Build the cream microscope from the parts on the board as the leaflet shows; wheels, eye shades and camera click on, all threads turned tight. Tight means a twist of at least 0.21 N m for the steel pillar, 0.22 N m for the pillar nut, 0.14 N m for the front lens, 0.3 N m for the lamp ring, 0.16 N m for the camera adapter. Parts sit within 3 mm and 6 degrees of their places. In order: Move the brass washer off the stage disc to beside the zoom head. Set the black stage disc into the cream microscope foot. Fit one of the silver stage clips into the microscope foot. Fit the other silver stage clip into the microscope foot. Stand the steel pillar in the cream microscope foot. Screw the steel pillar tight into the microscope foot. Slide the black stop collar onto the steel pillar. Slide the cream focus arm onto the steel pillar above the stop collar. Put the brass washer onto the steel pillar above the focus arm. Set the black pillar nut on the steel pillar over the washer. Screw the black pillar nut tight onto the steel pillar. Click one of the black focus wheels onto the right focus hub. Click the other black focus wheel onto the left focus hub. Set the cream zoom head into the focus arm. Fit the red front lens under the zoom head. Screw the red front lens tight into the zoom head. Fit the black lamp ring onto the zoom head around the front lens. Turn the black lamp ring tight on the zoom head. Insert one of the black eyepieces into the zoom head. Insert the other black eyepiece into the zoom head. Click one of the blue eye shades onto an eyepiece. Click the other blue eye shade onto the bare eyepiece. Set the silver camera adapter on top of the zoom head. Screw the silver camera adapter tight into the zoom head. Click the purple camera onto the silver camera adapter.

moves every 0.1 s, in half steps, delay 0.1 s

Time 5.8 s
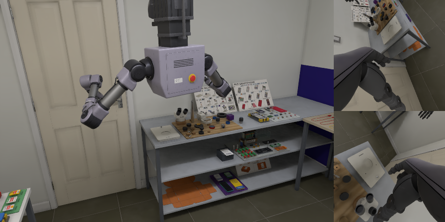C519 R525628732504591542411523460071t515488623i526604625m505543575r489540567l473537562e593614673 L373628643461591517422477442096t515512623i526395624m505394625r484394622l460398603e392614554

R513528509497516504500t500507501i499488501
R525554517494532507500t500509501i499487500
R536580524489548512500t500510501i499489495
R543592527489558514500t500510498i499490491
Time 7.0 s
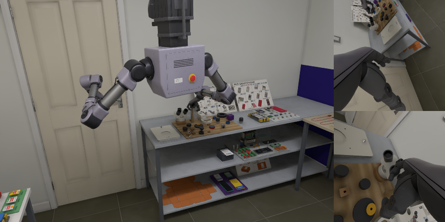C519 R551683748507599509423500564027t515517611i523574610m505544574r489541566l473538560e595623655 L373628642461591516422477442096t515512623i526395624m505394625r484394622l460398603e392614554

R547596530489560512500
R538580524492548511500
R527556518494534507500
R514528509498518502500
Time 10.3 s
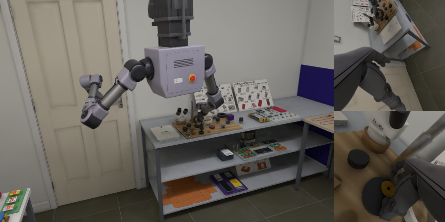C519 R559713753500600500453500588028t516517608i524576609m505543574r489540566l473538560e577630659 L373628643461591517422477442096t515512623i526395624m505394625r484394622l460398603e392614554

hold
Rt500505500i500497500
Rt500506500i500495500
Rt500506500
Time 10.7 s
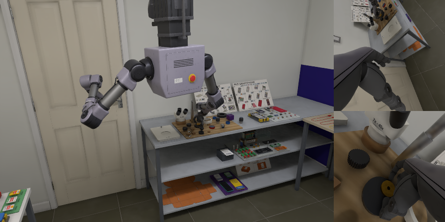C519 R559713753500600500453500588024t516520608i523574609m505543574r489540566l473538560e577630659 L373628643461591517422477442096t515512623i526395624m505394625r484394622l460398603e392614554

Ri500495500
Ri500501500
Rt500501500
Rt500498500i500499500l500500499
Rt500501500i499494499m500500498r500500498l500500498
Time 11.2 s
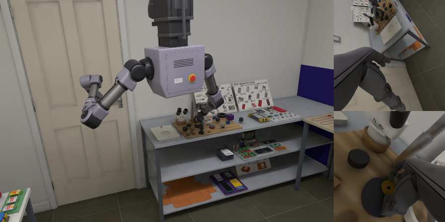C519 R559713753500600500453500588020t516523608i523573609m505543574r489540566l473538560e577630659 L373628643461591517422477442096t515512623i526395624m505394625r484394622l460398603e392614554

R500502500t500503499i499492498m500500497r500500497l500500497
Rt500504499m500500497
Ri500496499m500500497r500500497l500500498
Rt500501500i500498500m500500497r500500497l500500498
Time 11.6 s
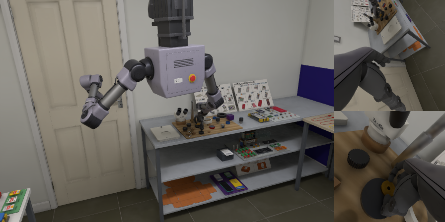C519 R559713753500600500453500588018t515523608i523569609m505544571r489540563l473538557e577630659 L373628643461591517422477442096t515512623i526395624m505394625r484394622l460398603e392614554

Rm500500497l500500498
R500502500m500500497r500501498l500501498
hold
Rt501502500i500497499
Rl500501499
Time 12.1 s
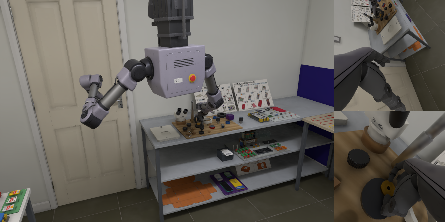C519 R559713753500600500453500588018t515523608i523569609m505544567r488541560l473539554e577630660 L373628643461591517422477442096t515512623i526395624m505394625r484394622l460398603e392614554

Rt501503500i500496499m500501499r500501499
Rt500504499m500501498r500501498l500501498
Ri499495498m500500497
Rt500505499m500500497r500501498l500501498
R500498500t500506499i499494498r500501498
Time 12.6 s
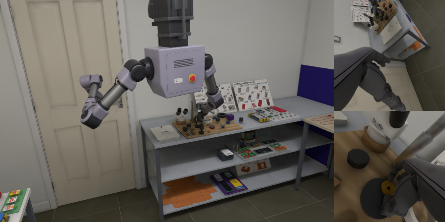C519 R559713753500600500453500588018t515523608i523569609m505544565r488542558l472540552e577630660 L373628643461591517422477442096t515512623i526395624m505394625r484394622l460398603e392614554

R500492498m500501499
R502478498t501504499i500496499
R502460498t501502500i500498500m500500501r500499501
R501452476m500499503r500499502l500499502
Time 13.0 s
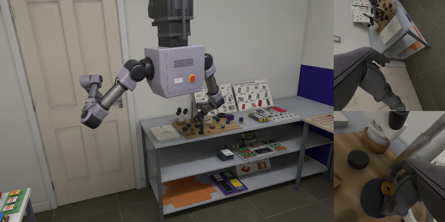C519 R560710753500600500453500588018t515524608i523568609m505545563r488543556l472540551e581630658 L373628642461591516422477442096t515512623i526395624m505394625r484394622l460398603e392614554

R502458431r500499503
R490468400500500502500t500503499i500497499m500500503l500499502
R457478400t500504499i500496499m500500501
R421488427
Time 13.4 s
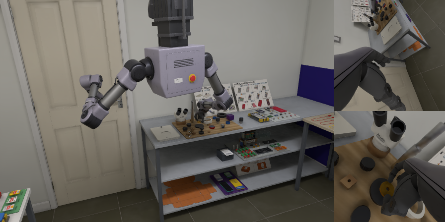C519 R558701738501600500453500588017t515524609i523568610m505544567r488542559l472539553e593629640 L374628642461591516422477442096t515512623i526395624m505394625r484394622l460398603e392614554

R395502467t501505498i500495498m500500498r500500499l500500499
R386516508t501506498r500500498l500501498
R393526544t501505498m500500497r500501498
R409534555t501504499
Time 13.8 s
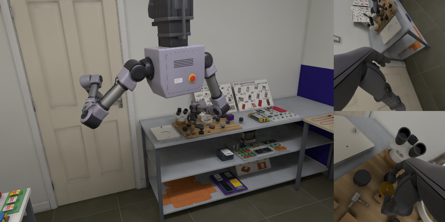C519 R536703733500600500453500588017t515524609i523568610m505544565r488542558l472540552e571638639 L373628642461591516422477442096t515512623i526395624m505394625r484394622l460398603e392614554

R436538546t501505499
R464538527t501506498m500501500
R485532513i499494498m500501500r500500499
R497522504l500500499
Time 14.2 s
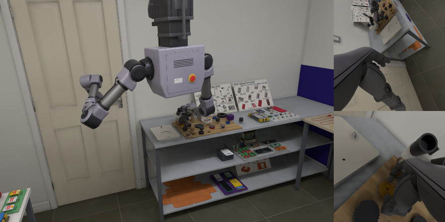C519 R524711741500600499453500588017t516524609i523568610m505545563r488543557l472540552e558639647 L373628643461591516422477442096t515512623i526395624m505394625r484394622l460398603e392614554

Rt500505498i499495498m500500499
Rt500503499i500497498m500499500
Rm500499502r500499502l500499502
Rm500499503r500499503
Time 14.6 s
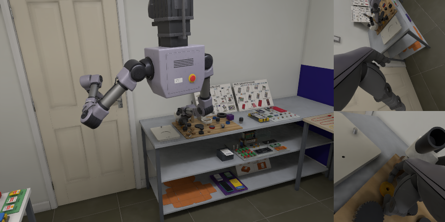C519 R524713742500600500453500588017t515524609i523568610m505544563r488543556l472540551e557639647 L373628643461591517422477442096t515512623i526395624m505394625r484394622l460398603e392614554

R500502500i500497499m500500503l500499503
R500504500m500500502r500499502
R500506500
R500508500
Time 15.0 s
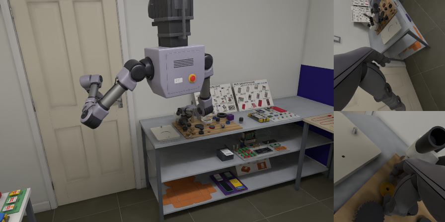C519 R524714742500600500453500588017t515524609i523568610m505544567r488541559l473539554e557639647 L373628643461591516422477442096t515512623i526395624m505394625r484394622l460398603e392614554

R500508500
R500506500
R500506500m500500501
R500500500t501504499
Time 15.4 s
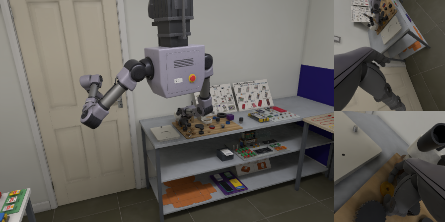C519 R524715742500600500453500588017t515524608i523568609m505544567r488541560l473539554e557639648 L373628643461591517422477442096t515512623i526395624m505394625r484394622l460398603e392614554

Ri500496499m500500499r500501499l500500499
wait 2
Rm500500499r500500499
hold
Rt500503499i500497499
Rt500501500i500499500
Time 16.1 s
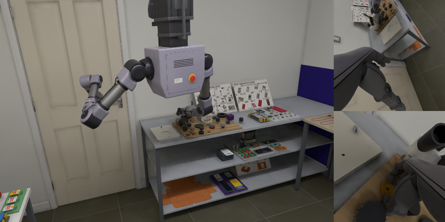C519 R524715742500600500453500588018t515523609i523568610m505544566r488542559l473539553e557639648 L373628643461591517422477442096t515512623i526395624m505394625r484394622l460398603e392614554

Rt500499500i500501500r500500501
hold
Rt500498500i500502500
Rt500498500i500502500
Rt500496500i500504500m500500502r500500501l500500501
Rt500495500i500506500m500500505r500499504l500499503
Rm500500506r500499505l500499504
Rm500500506r500499505l500499504
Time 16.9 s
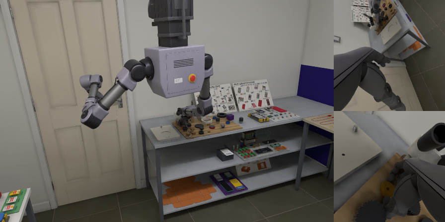C519 R524715742500600500453500588026t515518609i523574610m505544570r489541562l473538556e557639648 L373628643461591517422477442096t515512623i526395624m505394625r484394622l460398603e392614554

Rr500499503l500500503
Rr500499502l500500502
Rm500500501
Rr500500501l500500501
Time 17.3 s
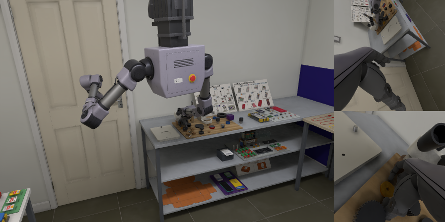C519 R524715742500600500453500588027t515517609i523575610m505544574r489540565l473538559e557639648 L373628643461591517422477442096t515512623i526395624m505394625r484394622l460398603e392614554

hold
hold
R500496500
R500486500
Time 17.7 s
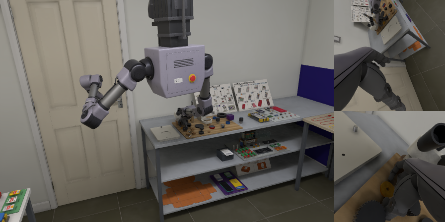C519 R524714742500600500453500588028t515517609i523575610m505544574r489540566l473538559e557639648 L373628643461591517422477442096t515512623i526395624m505394625r484394622l460398603e392614554

R500472500
R500458500
R500452500
R502460498
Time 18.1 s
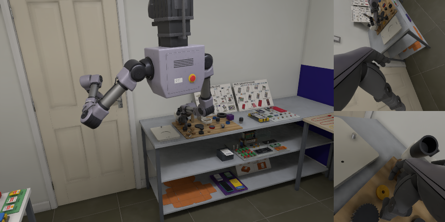C519 R524706742500600500453500588027t515517609i523575610m505544574r489540566l473538559e560639646 L373628643461591517422477442096t515512623i526395624m505394625r484394622l460398603e392614554

R500470500
R500484500
hold
hold
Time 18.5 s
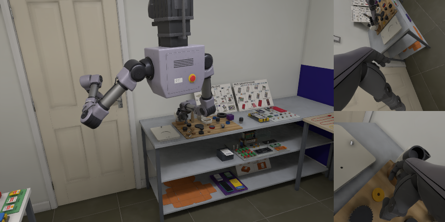C519 R524702742500600500453500588027t515517609i523575610m505544574r489540566l473538559e561639645 L373628643461591517422477442096t515512623i526395624m505394625r484394622l460398603e392614554

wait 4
R498500500
hold
hold
hold
R509490486
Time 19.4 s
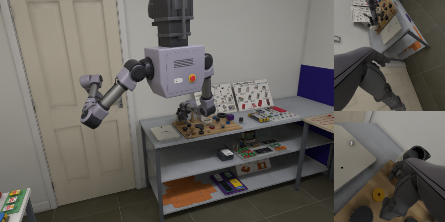C519 R524702742500600500453500588027t515517609i523575610m505544574r489540566l473538559e561639645 L373628643461591517422477442096t515512623i526395624m505394625r484394622l460398603e392614554

R519476465
R534460442
R543448427
R537456436
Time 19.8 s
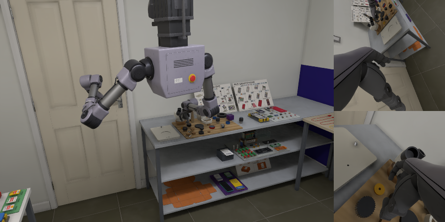C519 R529695732500600500453500588027t515517609i523575610m505544574r489540566l473538559e573638634 L373628643461591517422477442096t515512623i526395624m505394625r484394622l460398603e392614554

R523470458
R510484480
hold
hold
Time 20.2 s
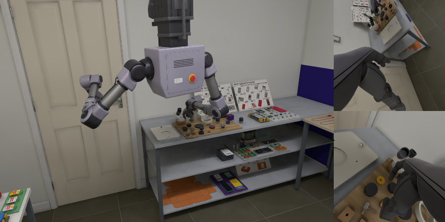C519 R534690724500600500453500588027t515517609i523575610m505544574r489540566l473538559e579636629 L373628643461591517422477442096t515512623i526395624m505394625r484394622l460398603e392614554

hold
Rt500500501i500501502m500500501
Rt500496507i500508509m500501512
Rt500486514i501519515m500514535
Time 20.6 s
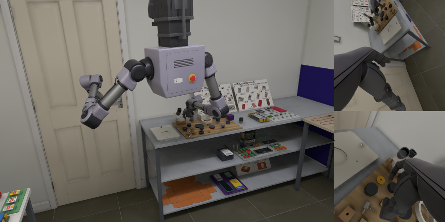C519 R534690724500600500453500588029t515516610i524578613m505543577r489540566l473538559e579636630 L373628643461591517422477442096t515512623i526395624m505394625r484394622l460398603e392614554

Rt500476513i502524512m500537547
Rt500476507i502519506m500557538
Rm500543518
Ri500505499m500528502
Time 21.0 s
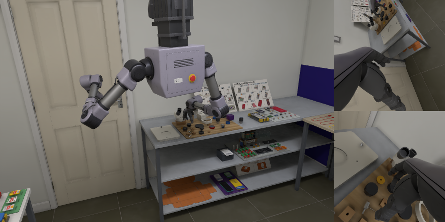C519 R534690724500600500453500588093t515490623i526603625m505594626r489540566l473538559e579636630 L373628643461591517422477442096t515512623i526395624m505394625r484394622l460398603e392614554

Rt500497500m500512499
Rm500508499
R504502503t500503501i500497501m500499500
R516506513m500497500
